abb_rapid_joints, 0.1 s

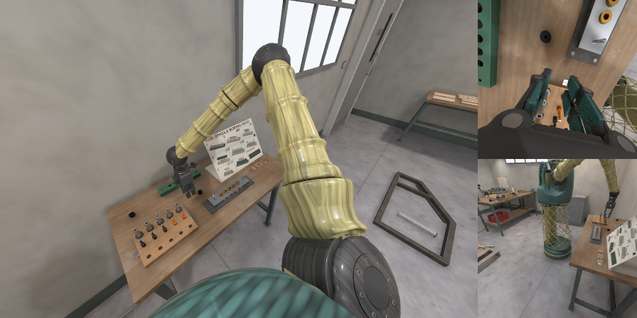R joints 123 33 32 113 -73 -47 -33, 673 -208 957, -1 -1 -100, -100 -2 1, 32. Torso joints 750. Base. Camera 114 -57 1608, 57 -51 -64, -66 -75 0
MoveAbsJ [122.9,33.2,31.6,112.9,-73.4,-46.7,-32.7], vmax, fine, tool0;
g_MoveTo 31.5;
Set_torso [750.1];
Set_base [0.0,0.0,0.0];

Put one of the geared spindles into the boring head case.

MoveAbsJ [120.8,29.0,33.9,111.1,-72.4,-46.0,-30.0], vmax, fine, tool0;
Set_torso [749.3];
Set_base [0.1,0.0,0.0];
